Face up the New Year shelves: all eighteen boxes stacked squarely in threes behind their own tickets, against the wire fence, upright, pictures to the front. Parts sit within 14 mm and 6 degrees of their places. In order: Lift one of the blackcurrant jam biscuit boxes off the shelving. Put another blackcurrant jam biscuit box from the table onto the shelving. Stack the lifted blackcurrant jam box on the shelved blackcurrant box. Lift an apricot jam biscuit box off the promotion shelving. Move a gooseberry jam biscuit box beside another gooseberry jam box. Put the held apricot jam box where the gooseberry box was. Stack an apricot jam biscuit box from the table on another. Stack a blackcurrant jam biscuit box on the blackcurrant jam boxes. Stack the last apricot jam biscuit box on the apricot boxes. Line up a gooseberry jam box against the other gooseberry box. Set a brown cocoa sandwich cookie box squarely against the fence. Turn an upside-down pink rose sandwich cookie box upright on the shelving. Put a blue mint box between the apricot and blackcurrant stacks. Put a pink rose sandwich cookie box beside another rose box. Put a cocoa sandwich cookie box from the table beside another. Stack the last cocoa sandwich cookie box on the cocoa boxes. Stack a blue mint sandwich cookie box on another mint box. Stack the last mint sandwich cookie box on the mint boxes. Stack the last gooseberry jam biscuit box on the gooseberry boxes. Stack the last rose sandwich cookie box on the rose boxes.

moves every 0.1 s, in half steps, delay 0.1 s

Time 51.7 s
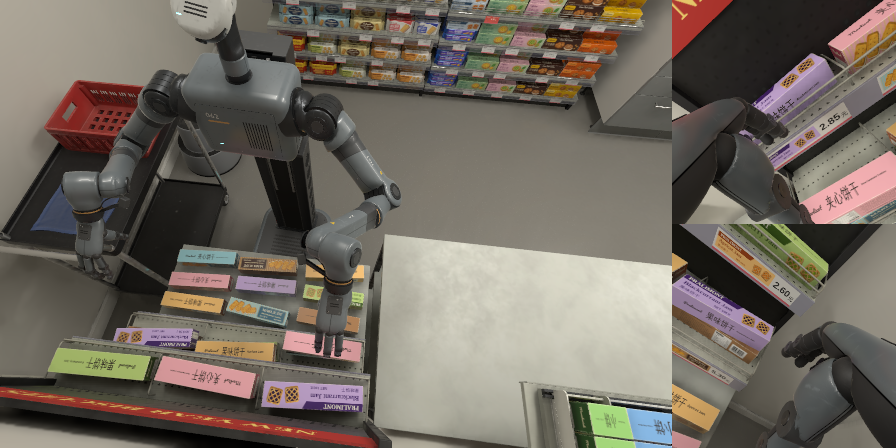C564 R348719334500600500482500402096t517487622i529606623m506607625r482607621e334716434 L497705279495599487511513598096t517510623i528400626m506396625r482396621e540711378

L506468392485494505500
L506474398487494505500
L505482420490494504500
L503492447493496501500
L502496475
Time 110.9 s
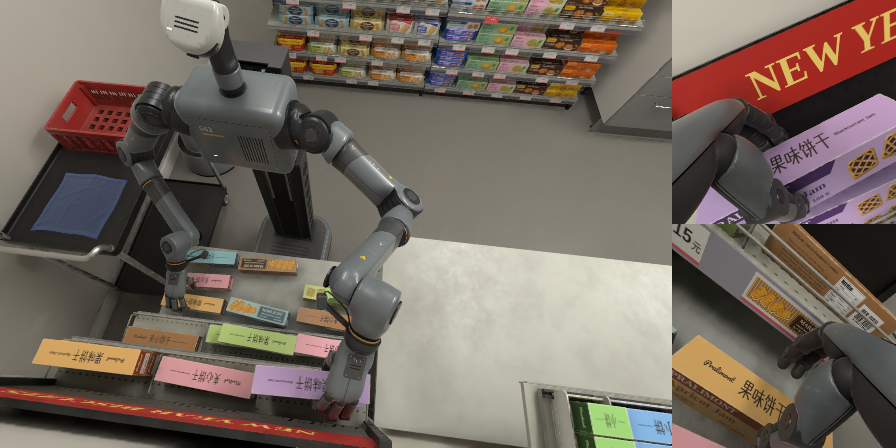C564 R374793322499599487487487402066t517505624i527588625m506588624r484588621e336720428 L497679250466593485513520597046t517487624i526423625m506425625r485425620e546684354

R500538494 L498524495
R500536500t500501500i500498500m500497500r500498500e513512495 L500516500t501487498i500506499m500504499
R499532502t500507500i499493500m500492500r501492500e510508496 Lt500496500i500502500m500501500
R499526502t500510500i499489500m500488500r501489500 L498500504t500501500i500499500m500499500r500499500
R500516500t500510500i499489500m500488500r501488500 L498498504t500502500i500499500m500499500r500498500
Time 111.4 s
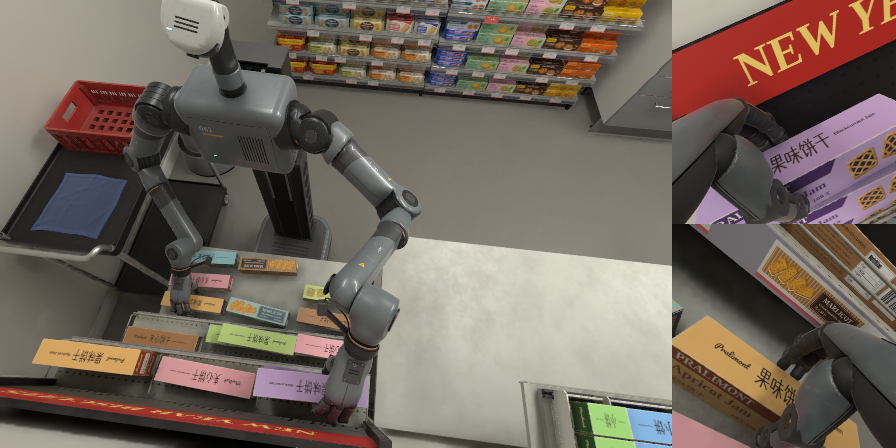C564 R374802320499599487487487402058t517509624i527583625m506583624r484583621e340723425 L497684249466593486514520597048t517487624i526422625m506424625r485425620e545686354

Rt500510500i499494500m500501500r500495500 L500494504t500502500i500498500m500498500r500497500
Rt500500499i500499500m500500499r500499500 L500478504t500502500i500498500m500498500r500497500
Rt501507499i500497499m500499499r500499499 L500460504t500505500i501495500m500493500r499493500
Rt501512498i499493498m500495499r500497499 L501446518t500507500i501491500m500490500r499490500
R500498500t501515499i499492499 L500444537t500504500i501493500
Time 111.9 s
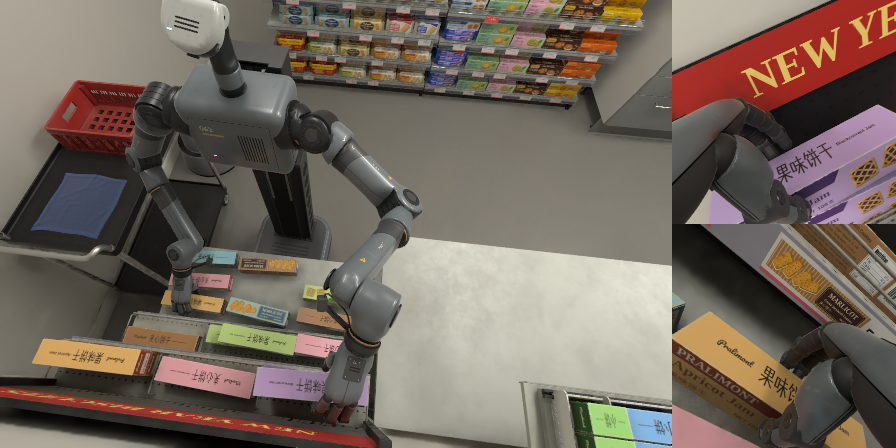C564 R374804320499599487487487402049t517513623i526578625m506578624r485578621e341724425 L497678250466593486514520597057t517492624i527418625m506419625r484419620e545684353

R501480503t501516498i499490499m500494500r500498500 L484462569492502499500
R502460505t501516498 L463490595483504499500
R501438507 L445526601483504499500r500499501
R501418507m500495499r500498500 L435554592488502497500
R500400500e458464502 L430580568493502495500
